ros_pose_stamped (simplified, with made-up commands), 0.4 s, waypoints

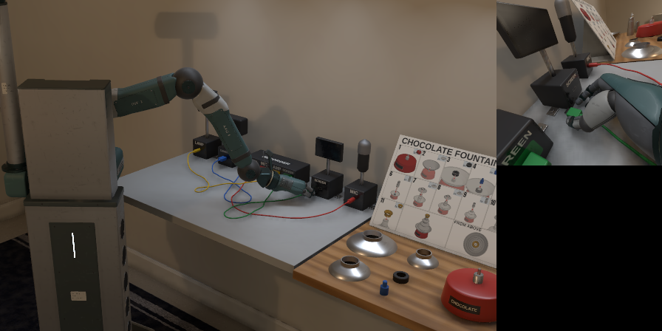R 213 -711 14, 64 -51 -57, -62 -79 0, 18, tips 15 24 124, 15 70 125, 6 43 74. Base. Camera -1898 -507 946, 93 0 -37, 0 -100 1
pose: {position: {x: 0.2131, y: -0.7107, z: 0.0144}, orientation: {x: 0.839, y: -0.290, z: 0.436, w: 0.151}}
gripper: {position: 0.0175}
thumb: {thumb_x: 0.0150, thumb_y: 0.0241, thumb_z: 0.1241}
index: {index_x: 0.0155, index_y: 0.0697, index_z: 0.1253}
middle: {middle_x: 0.0065, middle_y: 0.0435, middle_z: 0.0738}
base: {forward: 0.0000, left: 0.0000, turn_left: 0.000}

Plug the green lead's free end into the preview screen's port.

pose: {position: {x: 0.2114, y: -0.7062, z: 0.0115}, orientation: {x: 0.851, y: -0.279, z: 0.419, w: 0.153}}
thumb: {thumb_x: 0.0152, thumb_y: 0.0239, thumb_z: 0.1239}
index: {index_x: 0.0154, index_y: 0.0695, index_z: 0.1253}
middle: {middle_x: 0.0064, middle_y: 0.0435, middle_z: 0.0737}
